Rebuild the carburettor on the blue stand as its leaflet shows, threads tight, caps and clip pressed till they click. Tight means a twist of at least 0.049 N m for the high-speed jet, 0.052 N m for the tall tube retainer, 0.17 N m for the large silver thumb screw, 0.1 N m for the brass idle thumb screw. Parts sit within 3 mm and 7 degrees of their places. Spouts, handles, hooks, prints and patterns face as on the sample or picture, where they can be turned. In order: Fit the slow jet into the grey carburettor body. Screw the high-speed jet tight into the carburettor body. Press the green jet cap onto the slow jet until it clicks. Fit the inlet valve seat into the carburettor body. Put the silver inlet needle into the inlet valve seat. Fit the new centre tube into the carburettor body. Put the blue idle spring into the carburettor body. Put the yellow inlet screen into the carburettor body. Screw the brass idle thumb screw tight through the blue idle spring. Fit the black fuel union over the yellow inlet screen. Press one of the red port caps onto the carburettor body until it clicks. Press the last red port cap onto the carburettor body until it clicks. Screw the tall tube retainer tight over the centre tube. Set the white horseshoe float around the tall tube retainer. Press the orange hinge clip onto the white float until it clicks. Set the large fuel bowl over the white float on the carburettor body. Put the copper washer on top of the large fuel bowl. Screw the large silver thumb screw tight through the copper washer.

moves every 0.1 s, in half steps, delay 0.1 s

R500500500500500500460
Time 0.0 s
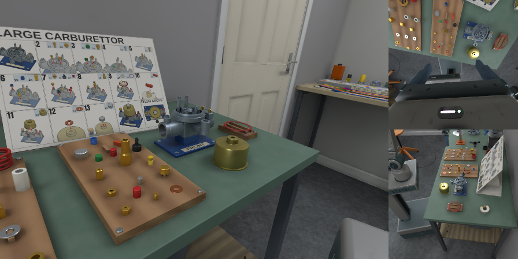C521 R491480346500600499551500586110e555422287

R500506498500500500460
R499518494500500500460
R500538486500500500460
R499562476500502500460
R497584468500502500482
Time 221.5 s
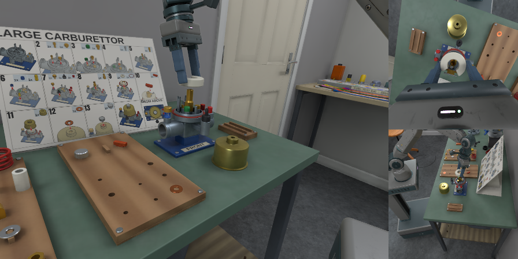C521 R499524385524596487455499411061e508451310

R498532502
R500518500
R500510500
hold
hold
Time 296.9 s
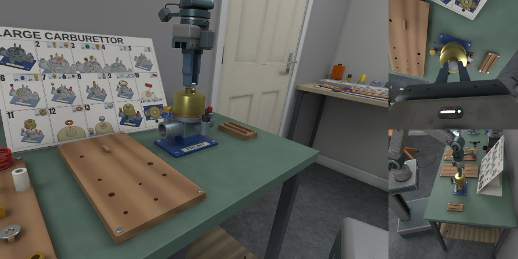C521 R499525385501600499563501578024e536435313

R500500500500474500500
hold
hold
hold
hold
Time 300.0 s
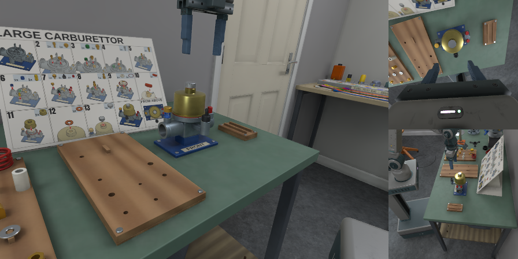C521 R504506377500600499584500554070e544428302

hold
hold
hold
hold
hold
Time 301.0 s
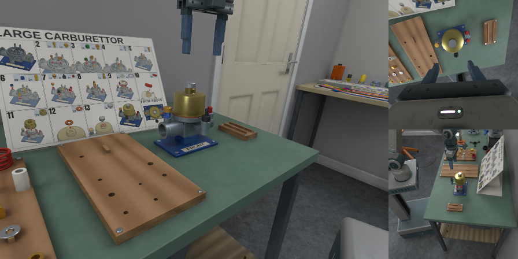C521 R504506377500600499584500554070e544428302

done
